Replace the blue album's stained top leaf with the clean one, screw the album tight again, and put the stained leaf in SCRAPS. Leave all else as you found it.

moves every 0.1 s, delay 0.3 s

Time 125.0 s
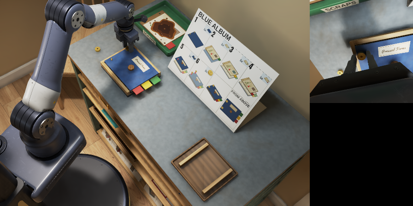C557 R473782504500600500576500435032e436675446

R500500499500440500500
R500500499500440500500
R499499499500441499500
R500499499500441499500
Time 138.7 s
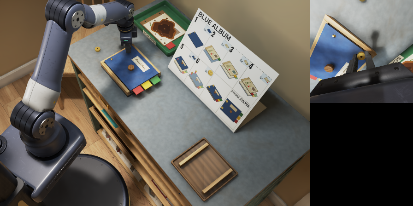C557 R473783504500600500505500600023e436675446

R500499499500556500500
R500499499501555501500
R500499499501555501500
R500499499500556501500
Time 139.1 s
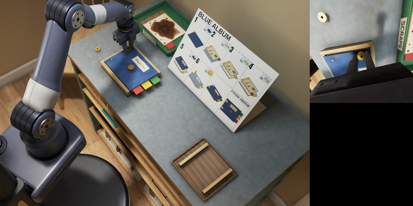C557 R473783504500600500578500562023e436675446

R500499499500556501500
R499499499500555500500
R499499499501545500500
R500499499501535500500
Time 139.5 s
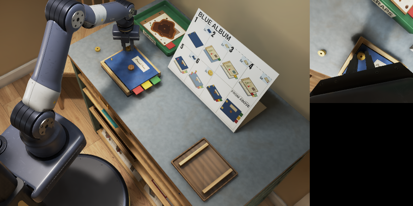C557 R473783504500600500599500485023e437675446

R500499499501531501500
R500499499500531501500
R500499499500531501500
R500499499501530500500
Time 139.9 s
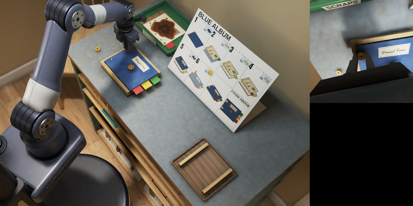C557 R473783504500600500567500426023e436675446

R500499499501530500500
R500499499500530500500
R500499499500530500500
R500499499501529500500
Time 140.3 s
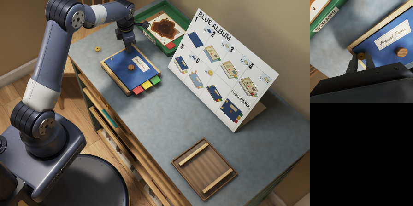C557 R473783504500600500527500404023e437675446

R500499499501522500500
R500499499500490500500
hold
hold
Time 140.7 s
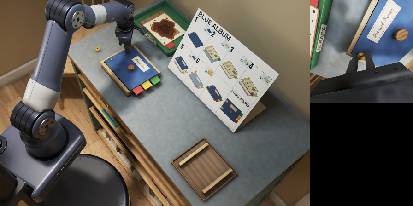C557 R473783504500600500484500401023e436675446

hold
hold
R500499499500499500513
hold
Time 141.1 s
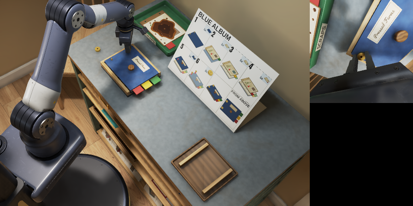C557 R473783504500600500492500400023e437675446

hold
hold
hold
hold
R499494499
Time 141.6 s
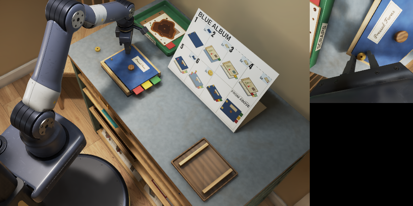C557 R473783504500600500493500400036e437675446

R498488499500499500500
R495487500500494500500
R489489502500486500500
R482494504500472500500
R476498506500459500500
R474499506500451500500
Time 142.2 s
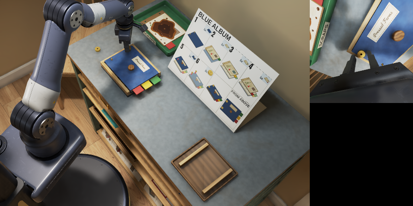C557 R472779505500600500497500400036e435674445

R474499506500448500500
R474499506500448500500
R474499506500447500500
R474499506500448500500
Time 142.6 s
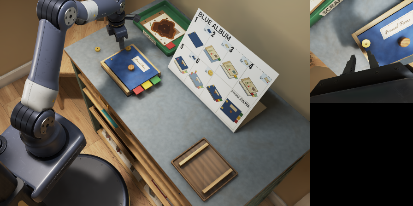C557 R463778507500600500550500413036e431672445

R474500506500448500500
R474499506500448500500
R474500506500448500500
R475504506500447500500
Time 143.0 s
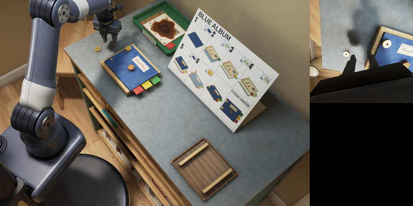C557 R451778510500600500597500475036e425670446

R478509505501447500500
R485516503501448500500
R493522501500453499500
R498521499500464499500
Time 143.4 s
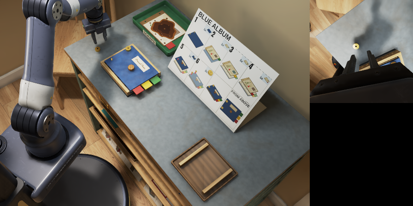C557 R440779513500600499586500551036e420670448

R500515499500476500500
R500508499500488500500
hold
hold
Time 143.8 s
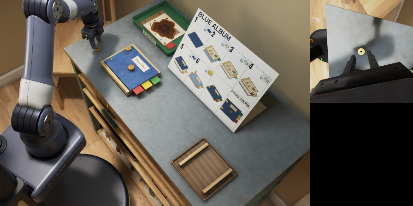C557 R436787514501600500534500594036e419673452

hold
hold
hold
hold
hold
